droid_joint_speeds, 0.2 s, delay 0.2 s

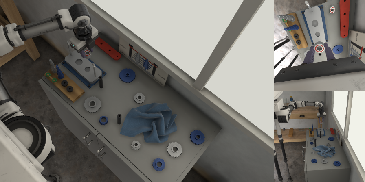R joints -85 95 85 110 -96 -93 64, 645 235 181, 1 0 -100, 100 1 1, 33. Torso joints 663. Base. Camera 292 -293 1081, 37 25 -90, 67 -73 7

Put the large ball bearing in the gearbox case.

[-0.10, -0.13, 0.25, -0.21, 0.19, 0.21, 0.31, 1.00, -0.050, 0.000, 0.000, 0.00]
